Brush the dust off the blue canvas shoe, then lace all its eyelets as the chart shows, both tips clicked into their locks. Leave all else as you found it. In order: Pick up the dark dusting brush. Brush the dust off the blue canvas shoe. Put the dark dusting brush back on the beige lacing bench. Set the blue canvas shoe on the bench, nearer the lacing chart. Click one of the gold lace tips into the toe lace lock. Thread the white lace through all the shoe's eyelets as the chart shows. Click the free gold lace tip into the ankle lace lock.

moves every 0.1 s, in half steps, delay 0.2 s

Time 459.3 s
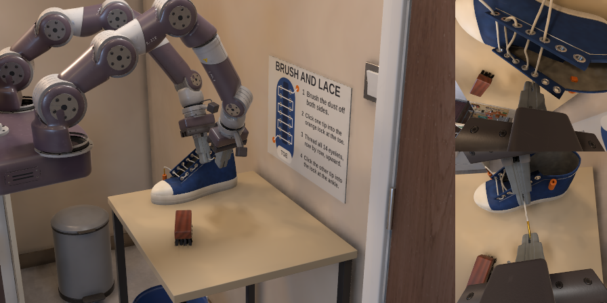C520 R493663661481588544586493551002e467555619 L481669678521591464586501552001e422566688

hold
hold
hold
hold
R497498500500500500510
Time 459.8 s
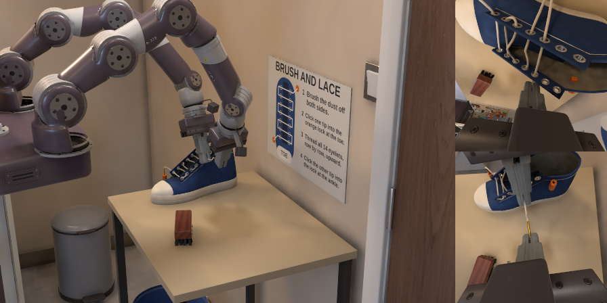C520 R493663661481588544586493551002e467555619 L481669678521591464586501552001e422566688

hold
hold
hold
R499498499499500499512 L499498499504496493500
R501498493 L501498499513488479500
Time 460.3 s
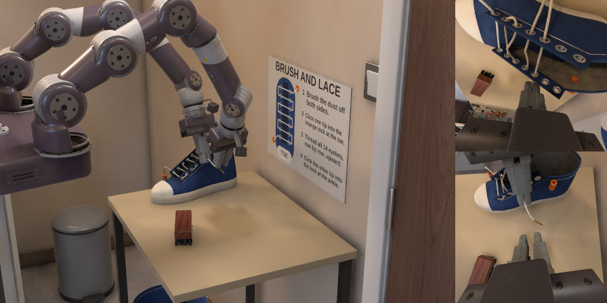C520 R493663661481588544586493551012e467555619 L481669678521591464586501552001e422566688

R499504496506504503500 L500496500520482466500
R491514508514512511500 L500494503523480463500
R487520521518516516500 L499496504523480466500
R486522525518516519500e513522499 L499498504520482469500e428536467
R486520525517514517500 L499498504517486469500
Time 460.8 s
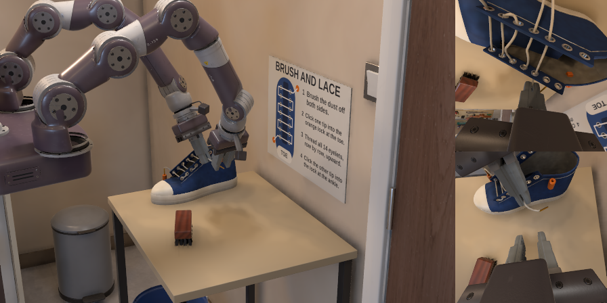C520 R493664661479585548588494548024e468557618 L482668678543588479577477560001e416562683

R486522525518516519500 L496498501511490480500
R484524527521516521500
R489518520517512514500
L500500500
hold
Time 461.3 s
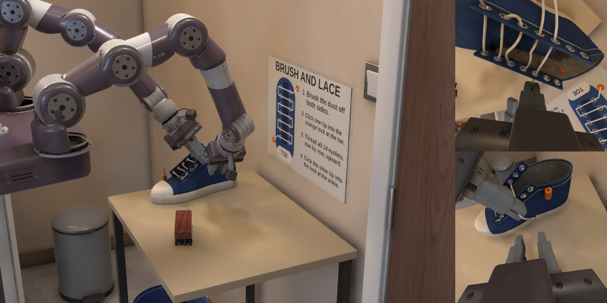C520 R489671668473571565594503535024e474568618 L481668679561579495563455563001e399572676

hold
hold
hold
hold
hold
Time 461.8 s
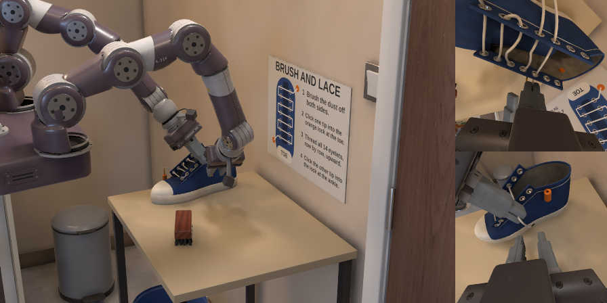C520 R489672669474568568594504532024e475570618 L482669679561579495563455563001e399572676

hold
hold
hold
hold
hold
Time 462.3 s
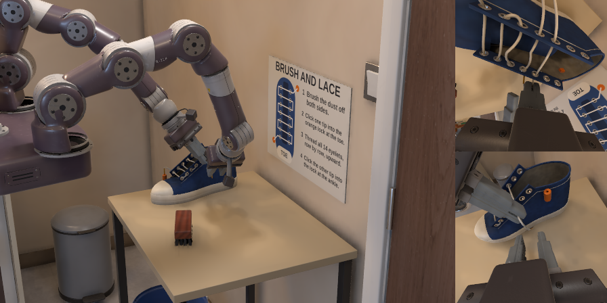C520 R489672669474568568594504532024e475570618 L482669679561579495563455563001e399572676

hold
hold
hold
hold
hold
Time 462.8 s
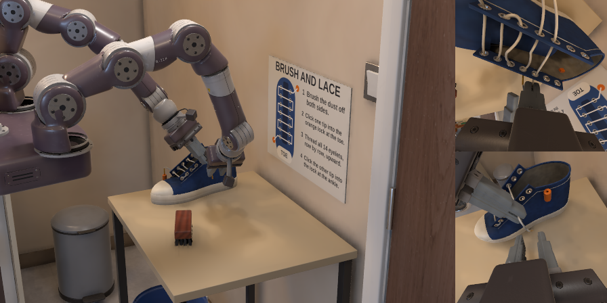C520 R489672669474568568594504532024e475570618 L482669679561579495563455563001e399572676

hold
hold
hold
hold
hold
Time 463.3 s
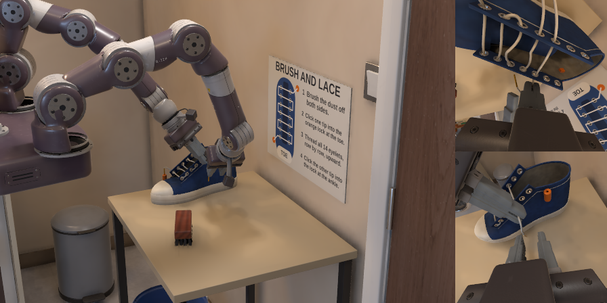C520 R489672669474568568594504532024e475570618 L482669679561579495563455563001e399572676

hold
hold
hold
hold
hold
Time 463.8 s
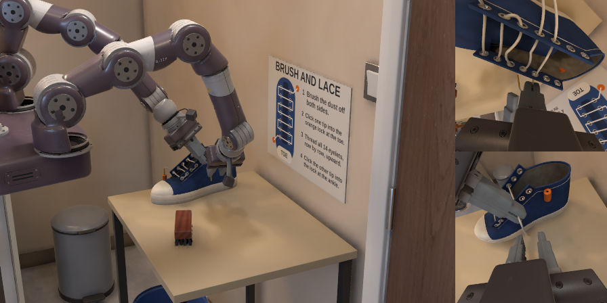C520 R489672669474568568594504532024e475570618 L482669679561579495563455563001e399572676

hold
R491502508500506506500
R487506518501510510500
R484506521501508507500
R487504518
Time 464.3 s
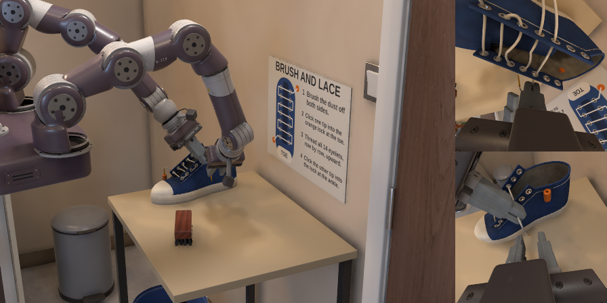C520 R488672670474568568595506531024e475571619 L482669679561579495563455563001e399572676

R487502515
R489500514
R493500510
R496498504
R497498500
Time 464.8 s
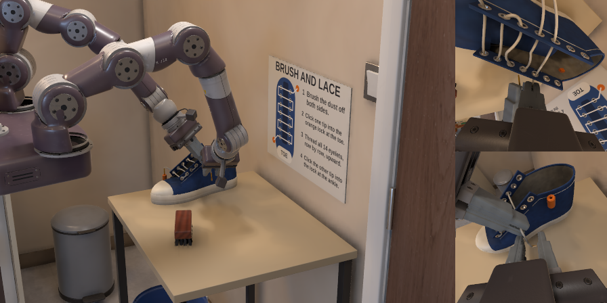C520 R485674675474567570596509528024e474572622 L482669679561579495563455563001e399572676

R499498499500500500487
hold
hold
hold
R497498500500500500489
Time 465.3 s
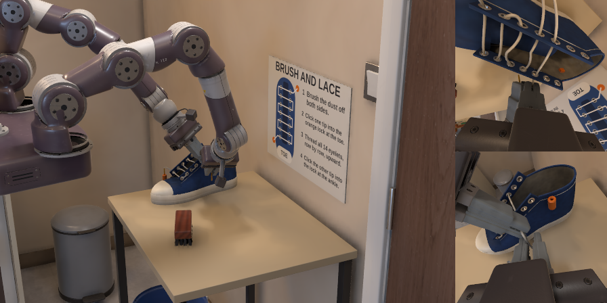C520 R485674675474567570596509528011e474572622 L482669679561579495563455563001e399572676

hold
hold
hold
L497498500499500499513
hold
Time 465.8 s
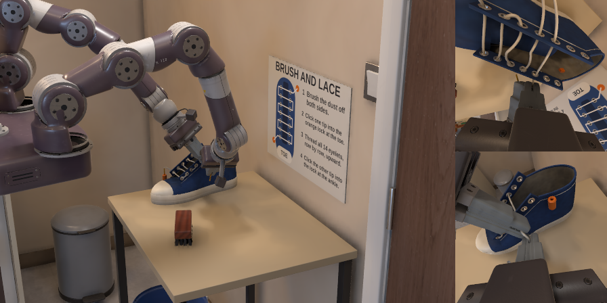C520 R485674675474567570596509528002e474572622 L482669679561579495563455563001e399572676

hold
hold
R504490490493500496500 L494488506
R517476469479500487500 L489468514
R524464454470502481500e489464494 L484452521e497450511
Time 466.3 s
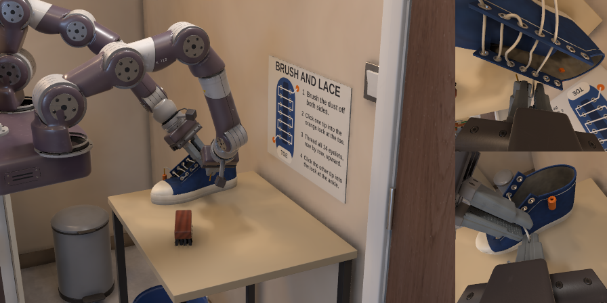C520 R485674675474567570596509528002e474572622 L482669679562579495563455563014e399572676

R524456445468504481500e470430484 L481450524
R525444434466514486500 L484456521510510504512
R526428415469528491500 L487466518524530513500
R525420405473536496500 L490476513532544519500
R525418405477538497500 L491480511534548520500
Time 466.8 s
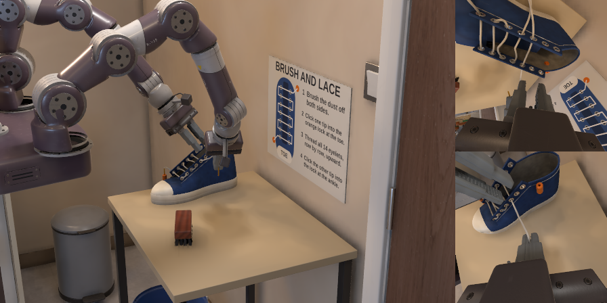C520 R492664662487584553598502521002e467555618 L478658684561579495565454560026e398560679

R523420410479538496500 L491482511532550521500
R522424411480540494500 L490482510530552521500
R522424411483540491500 L487484510527554521500
R522420408485540490500 L484486513525556523500
R523414404485544487500 L484482515525558523500
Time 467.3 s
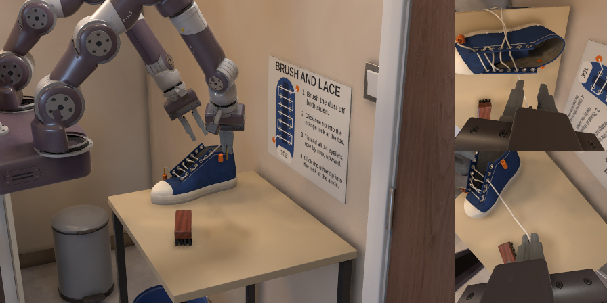C520 R499643638508593536599498485002e452535605 L477652687544590496590457511026e411544682

R523412401486546486500 L487480515524560524500
R525412400489546486500 L489478514521562524500
R526414401490544484500 L490478513518564524500
R529414401492544480500 L490480513514566526500
R528412400493546479500 L490480513508566526500
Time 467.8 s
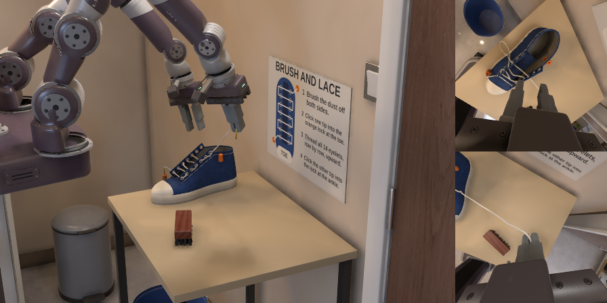C520 R506620612530594519584483448002e434523595 L474647690521598498586480454026e412543682

R526410398496546479500 L489480511507560524500
R525410400499544476500 L491488506504538516500
R523418407500540475500 L496496501
R515448441499524484500
R503478477497510494500
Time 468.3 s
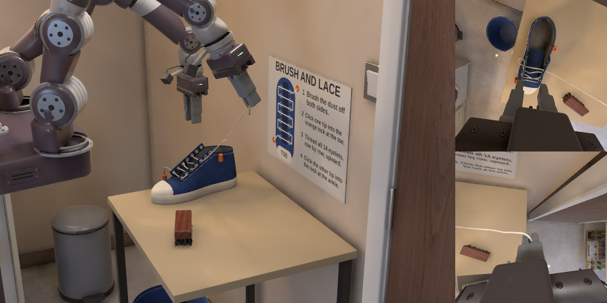C520 R514597585551586499552468421002e420519590 L472642693500600500552500415026e415546682

L499498501
hold
hold
hold
hold
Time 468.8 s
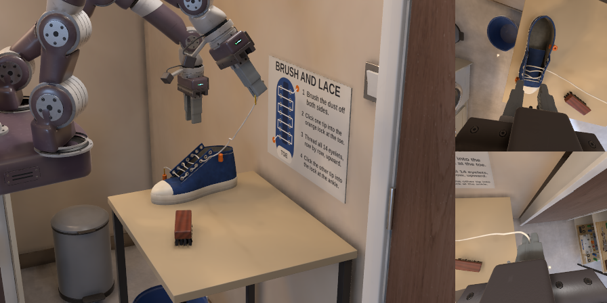C520 R516590577557582493540465416002e418519590 L472642693500600500552500415026e415547682

hold
hold
hold
hold
hold
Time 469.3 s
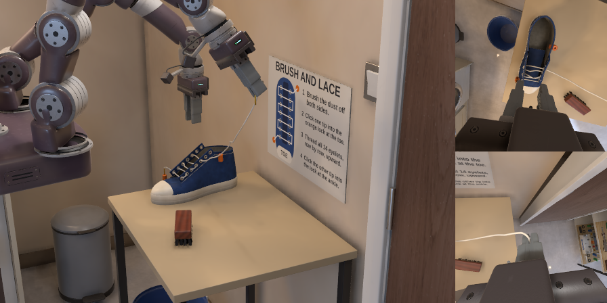C520 R516590577557582493540465416002e418519590 L472642693500600500552500415026e415546682

hold
hold
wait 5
R486530545520514509500 L500506503497528491500
R475564589539528520500 L503514503494556483500
R470578606544534524500 L503516506494568480500
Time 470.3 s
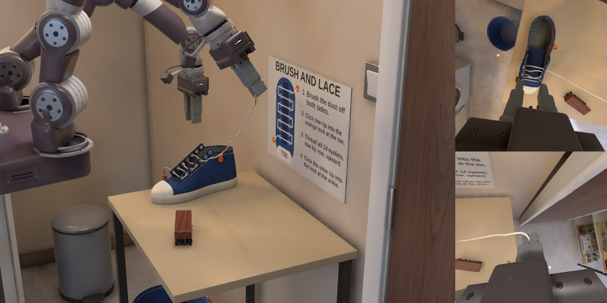C520 R516591578556583493539466414002e418519590 L472643693501600500550500413026e415546682

R468578607544534527500 L503514506496568479500
R470576606544536530500 L503514503500566477500
R471576604542536531500 L503514503502566476500
R470576606539536531500 L503514503503566475500
R470576606537538534500 L503514503506566475500
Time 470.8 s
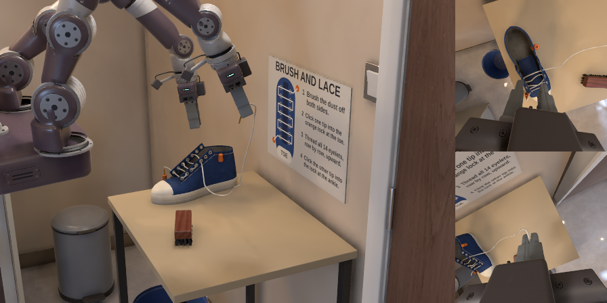C520 R509612606535593513511510401002e428521593 L474647694517598492489493401026e413545685

R470576606535538536500 L503514503509566472500
R470576606534538537500 L501514504510564470500
R470574606531538540500 L500514503513562470500
R471574604529536541500 L501516501514558472500
R472576603528536543500 L503522497509536480500
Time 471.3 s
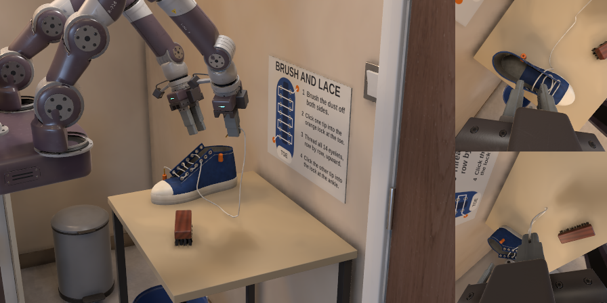C520 R502633634512593533468536412002e445529601 L475652695533593483434509425026e412546690

R471576602525536545500 L504528496503514492500
R471574604524536547500 L503532494
R470572600522534545500 L501532493
R470560583525522537500 L501530493
R470546566529512530500 L499530493
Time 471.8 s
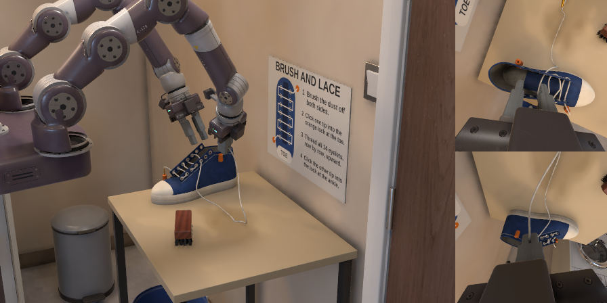C520 R495654663488584553428530437002e462547615 L476660694539590479421521442026e414551692

R470538555532504524500 L499516496
R471532545532502519500 L497504497
R481518527521502510500
hold
R497498500503500500500
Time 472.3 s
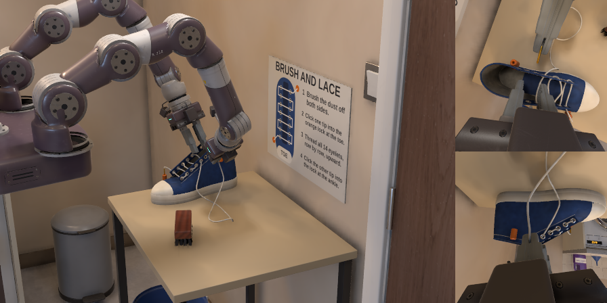C520 R488666679474564573417525449002e471567622 L477665693539590479421521442026e417555692

hold
hold
hold
hold
R497498500
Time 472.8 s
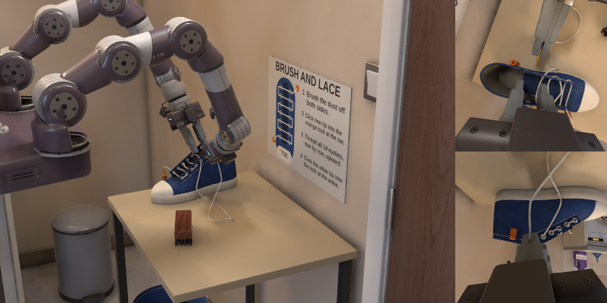C520 R487666679474562574417525450002e472569622 L477665693539590479421521442026e417555692

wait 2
R493510504500498500500
R491520508500496500500
R490516510
R490506510
R490500510
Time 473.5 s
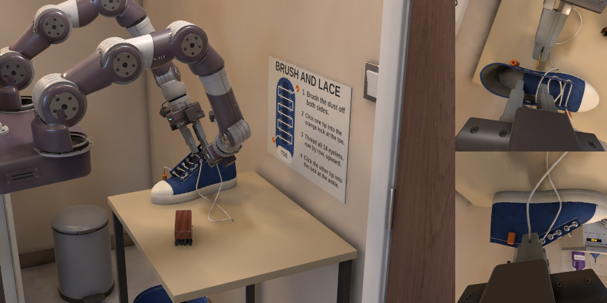C520 R486669680472562574418525448002e473572623 L477665693539590479421521442026e417555692

R491498511 L499498499
R490498513
R489500514
L497500500
R497498503
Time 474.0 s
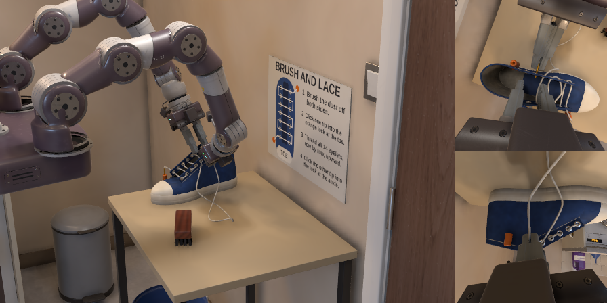C520 R484670683473562574418525448002e472572626 L477665693539590479421521442026e417555692

hold
hold
hold
R497498500 L497498500500500500483
hold
hold
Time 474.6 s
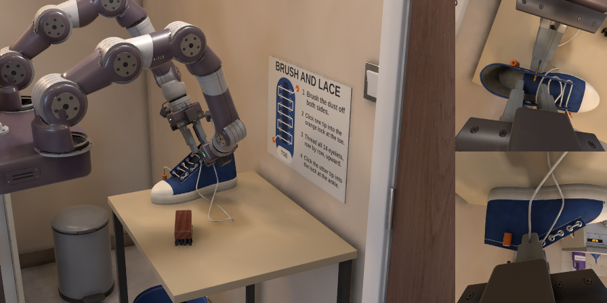C520 R484670684473562574418525448002e471572626 L477665693539590479421521442025e417555692

hold
L500506497494504497500
L504516490486514489500
L506522489483518486500
L506518492487512487500
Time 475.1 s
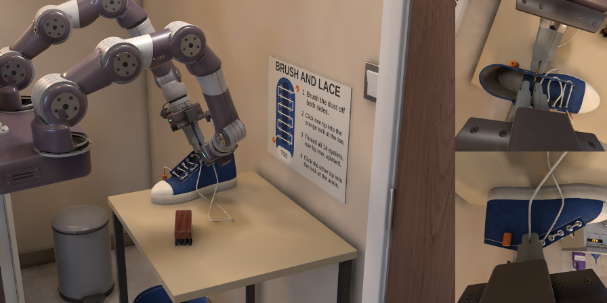C520 R484670684473562574418525448002e471572627 L477666692540588476420521443008e417556693

L503512494493506493500
hold
hold
hold
L499498499500500500492
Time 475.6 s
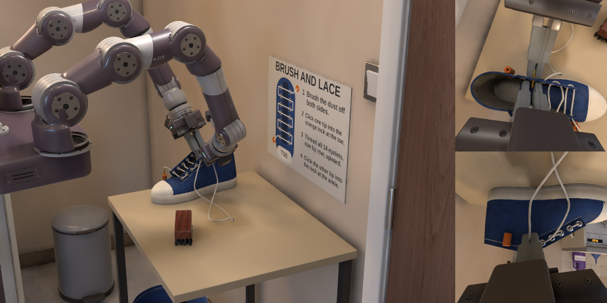C520 R484670684473562574418525448002e471572626 L479670691544583465417522448008e419563697

hold
hold
hold
R497498500500500500510
hold
hold
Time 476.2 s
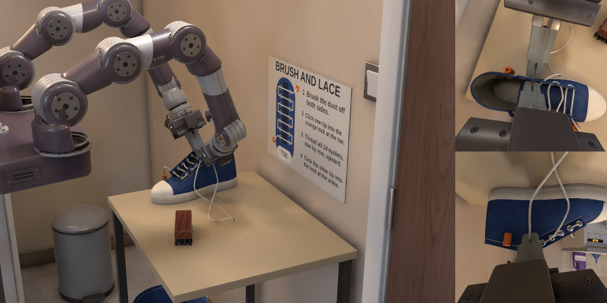C520 R484670684473562574418525449002e471572626 L479670691544583465417522448002e419563697

L497500500
R499494496 L493498501511500506500
R501486493 L490494507528500517500
R503480492496502501500 L487488510538498524500
R501480493491504506500 L490488510541498524500
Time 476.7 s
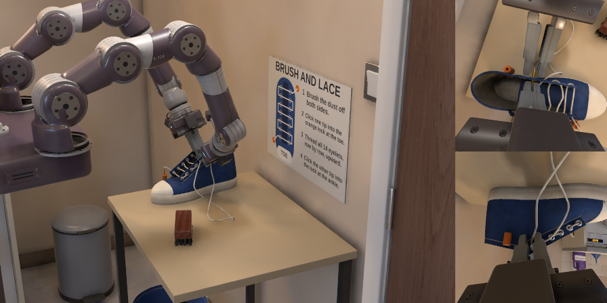C520 R484669684473562574418525448012e471572626 L478670691541586470417522450002e419562696

R497480497490504507500 L493488510538500521500
R497478500487506507500 L493490510531500517500
R496476501484508510500 L493490510527498516500
R494474500484508510500 L493490507525498514500
R494474500484508507500 L494490506523500511500
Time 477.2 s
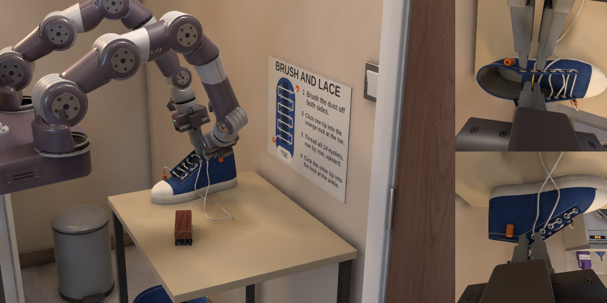C520 R485664683472567569415516451012e469566626 L476667694523597500413520456002e421556685

R494480500490504504500 L496486504516500507500
R493484504 L496486504
R493490507 L497486503
R494492508497500500500 L496486501497500500500
R493494507483500491500 L494490500484500493500
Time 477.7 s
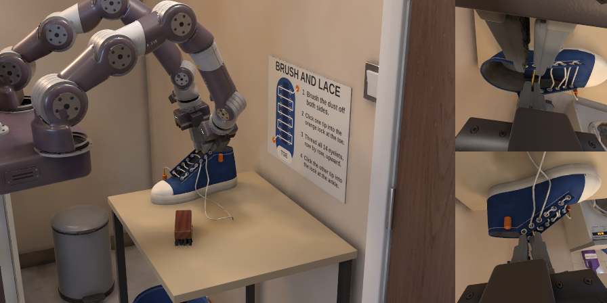C520 R483659683472571564412507453012e466560627 L476664695516598513411520458002e421555680

R491496506466498483500 L496492499469500483500
R493496507459496478500 L497492500462500476500
R494496508458496477500 L497494503462500476500
R494498508456498478500 L500494503462500476500
R494498508458498480500 L501492501462500476500
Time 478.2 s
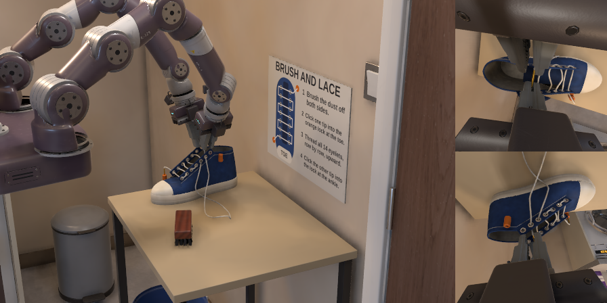C520 R482658685480587545413506450012e459555631 L475662695528596492414521454002e418552687

R497498506472498486500 L503492500475502483500
R499498501489500491500
L500498497499500499500
R499498496500500500500
L499498499
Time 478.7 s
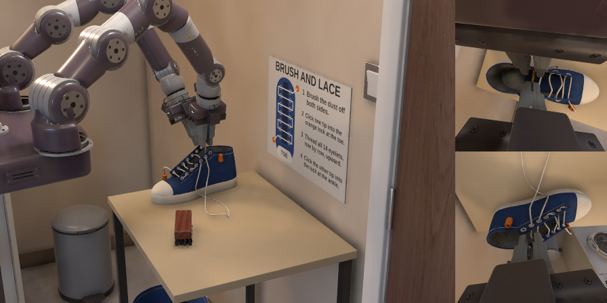C520 R482658687492597522414504448012e451553639 L476661695540587472417522449002e415554696

hold
R499500499
R497506500500498500500
R497512500
R497510500500498500500
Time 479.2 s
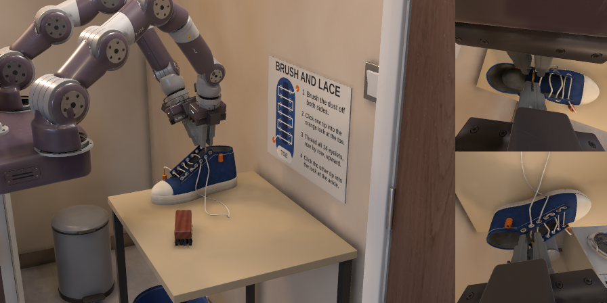C520 R482658687492597522415504448012e451553639 L476661695540587472417522449002e415554696

hold
hold
R497498497500500500488
hold
R499498499
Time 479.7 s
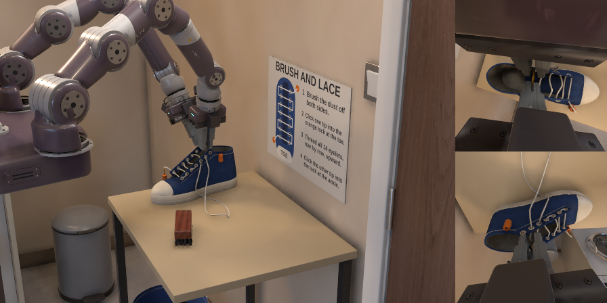C520 R481660687491597521415504447012e452554640 L476661695540587472417522449002e415554696

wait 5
R499498496
hold
hold
hold
L497498500500500500510
L497498500500500500508
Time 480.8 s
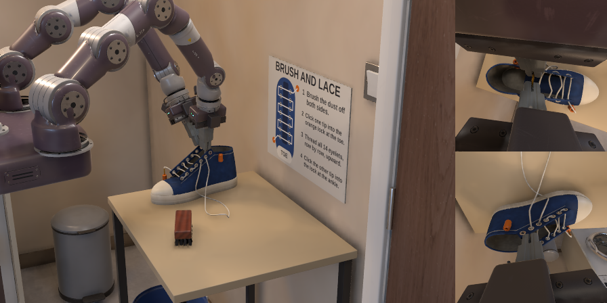C520 R481660687491597522415504447002e452554640 L476661695540587472417522449002e415554696

hold
hold
L496494504
L490486513
R496500501497500497500 L483488523492498497516
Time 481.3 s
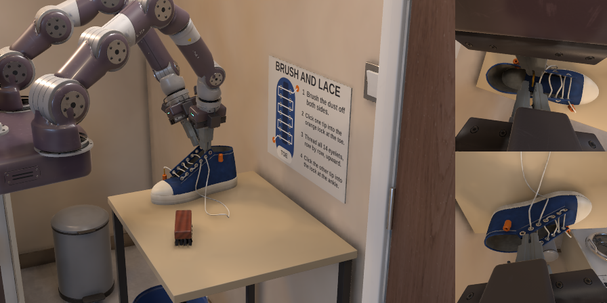C520 R481660687491597521415504447002e452554640 L476661695540587472417522449010e415554696

R494502506490500493500 L476500532475494494500
R494504508485502490500 L473510535465492493500
R493504510483502489500 L477518531469492494500
R491504508483502489500 L486524520480496497500
R491504506483502489500 L493528507490498499500
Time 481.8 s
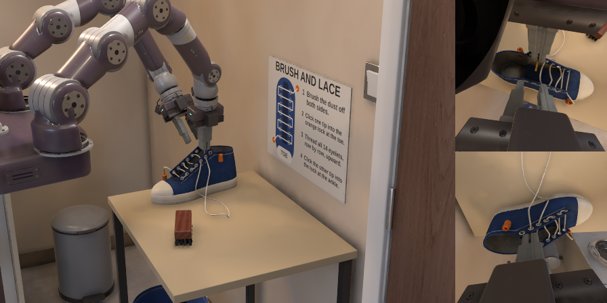C520 R481661688496599514415504447002e450555642 L471661703545579459420515442026e412556705

R493504504487502490500 L496524499
R496502501494500494500 L499512499
R499498499 L499502499
hold
hold
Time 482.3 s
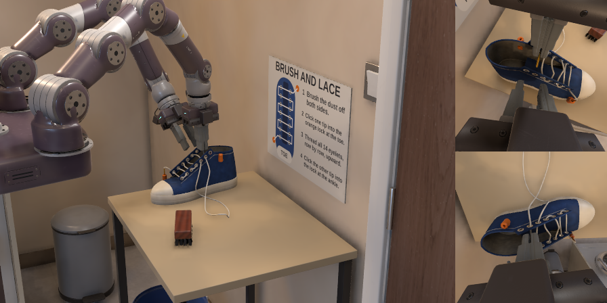C520 R479662690504600503415505448002e446557647 L469666705546576454421512440026e413563711

hold
hold
L500498497
hold
L500498497
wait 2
R497508497497500500500
R496516499
R497518500
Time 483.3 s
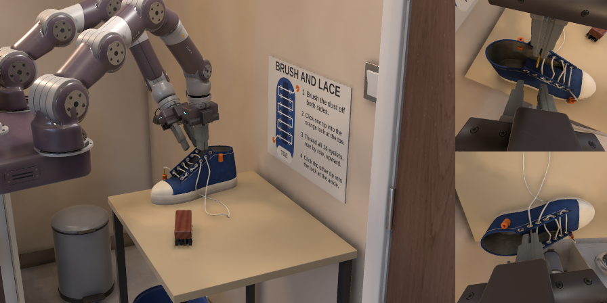C520 R479662690504600503415505448002e446557647 L470667705546576454421512440026e413563711

R497514500
R497508500
R499504499
R497502500504500501500
R496502501507500504500
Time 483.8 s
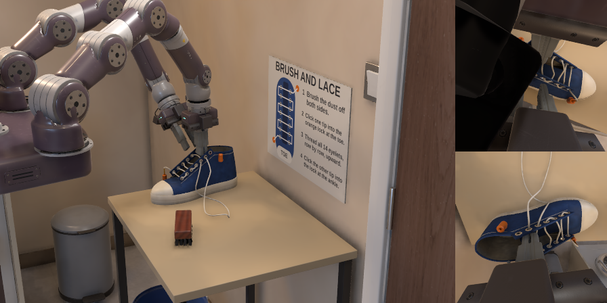C520 R479666690504600502415504448002e446560649 L470667705546576454421512440026e413563711

R496502501508500506500
R496502504511500506500
R494502506511500506500
R494502508508500506500
R491502511507500504500
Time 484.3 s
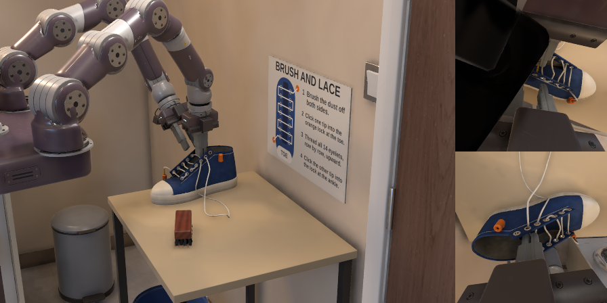C520 R478667692500600509415504448002e448560648 L470667705546576454421512440026e413563711

R491502511507500504500
R493500507
R497498500
hold
hold
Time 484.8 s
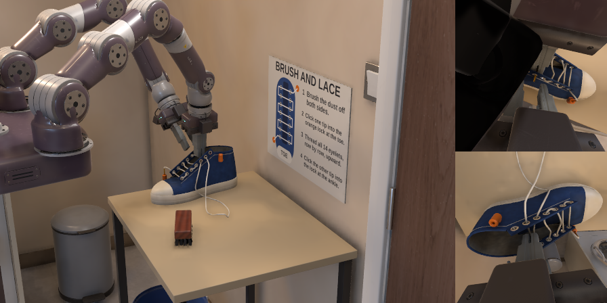C520 R477668694496599514415504448002e448561648 L470667705546576454421512440026e413563711

hold
L503506489510508501484
L507512482517516503500
L507512482514514503500
L504512487507506501500
hold
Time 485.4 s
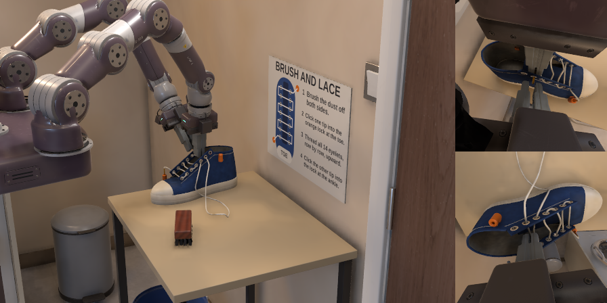C520 R477668694496599514415504448002e448561648 L470668703543579456417515446010e415563709

L499500496
hold
L499498499501500501490
L499498499
R499498499
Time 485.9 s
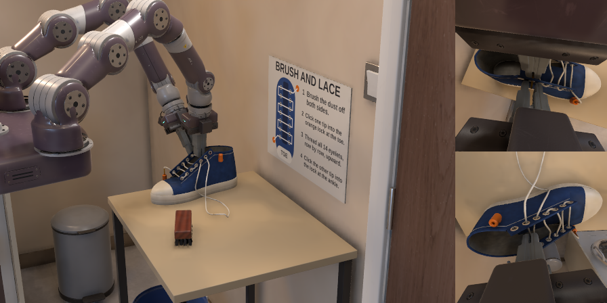C520 R477668694496599514415504448002e448561648 L471670701541581457416516448010e416564707

hold
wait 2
R499498499501500499510
R499498499501500499507
R499498499500500500500
hold
